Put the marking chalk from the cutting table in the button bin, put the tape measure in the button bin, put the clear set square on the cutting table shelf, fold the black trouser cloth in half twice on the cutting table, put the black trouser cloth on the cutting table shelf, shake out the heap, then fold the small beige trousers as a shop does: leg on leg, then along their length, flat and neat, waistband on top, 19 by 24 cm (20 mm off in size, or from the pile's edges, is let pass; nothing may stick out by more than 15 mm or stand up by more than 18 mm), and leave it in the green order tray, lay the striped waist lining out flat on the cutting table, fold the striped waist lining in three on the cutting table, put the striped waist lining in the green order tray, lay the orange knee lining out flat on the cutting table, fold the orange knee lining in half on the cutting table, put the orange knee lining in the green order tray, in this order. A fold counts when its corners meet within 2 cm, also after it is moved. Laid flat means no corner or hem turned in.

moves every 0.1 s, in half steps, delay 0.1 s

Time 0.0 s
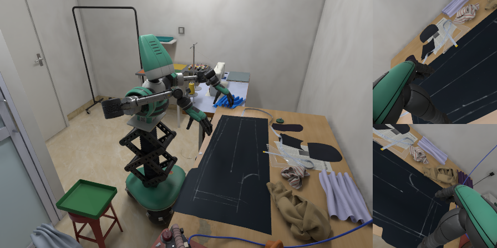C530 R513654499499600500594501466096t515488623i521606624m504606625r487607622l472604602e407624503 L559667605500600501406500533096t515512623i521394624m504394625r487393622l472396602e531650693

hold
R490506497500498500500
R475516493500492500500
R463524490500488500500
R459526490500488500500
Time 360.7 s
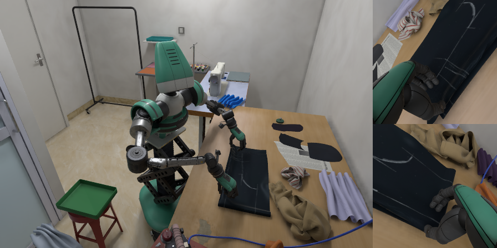C530 R545721453490599504594511467036t515521624i524572625m506572625r490540566l479539560e442663452 L575720549492599506423490562035t515479624i521428625m504428625r487427622l472426610e555696643

R501522508 L496520498
R500510504 L498510498
hold
hold
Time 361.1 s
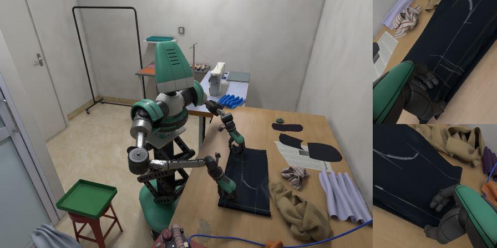C530 R545726455490599503594511467036t515521624i524572625m506572625r490540566l479539560e443666452 L575724549492599506423490562035t515479624i521428625m504428625r487427622l472426610e554697644

hold
R500502500 L500500500
L500502500
R500502500
hold
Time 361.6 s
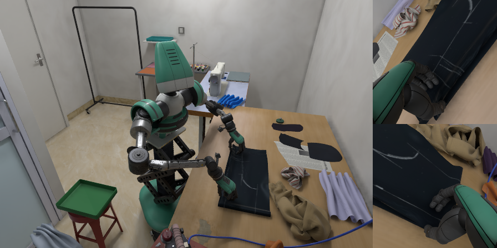C530 R546726455490599503594510467036t515521624i524572625m506572625r490540566l479539560e443666453 L575725549492599506423490562035t515479624i521428625m504428625r487427622l472426610e554697644

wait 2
R500502500 L500502502
L500504502
R498502502
hold
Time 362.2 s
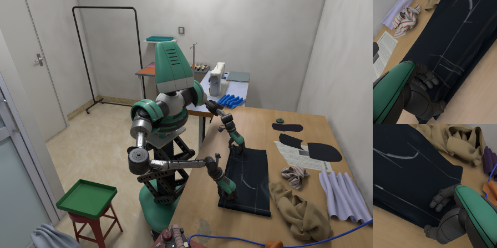C530 R546727455490599503594510467036t515521624i524572625m506572625r490540566l479539560e443666453 L575725549492599506423490562035t515479624i521428625m504428625r487427622l472426610e553697644

R500500500
hold
R500500500
R500502500 L500502500
R500504500
Ri500501501 L498502500
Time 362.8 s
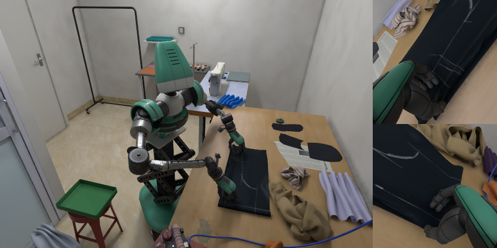C530 R546727455490599503594510467036t515521624i524572625m506572625r490540566l479539560e443666453 L575725549492599506423490562035t515479624i521428625m504428625r487427622l472426610e553697644

Rm500501501
Li500499501
Lt499501501
Ri501502500
L500502498
L502504498
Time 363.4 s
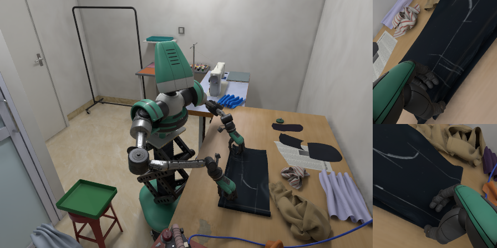C530 R546727455491600503594510467036t515521624i523571626m506572625r490540566l479539560e443666453 L574726549492599506423490562036t515479625i521428625m504428625r487427622l472426610e553697644

Ri500502500m500502500 L500504500
L500504500i501499500
Ri500503500 Lt501499499
Rm500501501
Lm500499501
Rm500501501 B499500500
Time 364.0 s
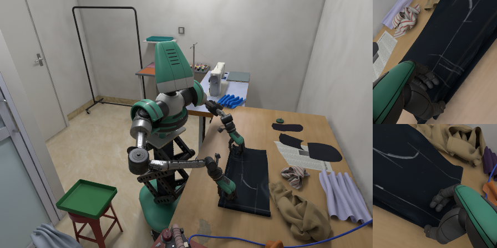C530 R546727455491599503594510467037t515521624i524573625m506572625r490540566l479539560e443666453 L575726549492600506422490562035t515479624i521428625m504428625r487427622l472426610e553697644

B491501500
Li500498500 B479503500
B465505500
Ri501500501 B454507500
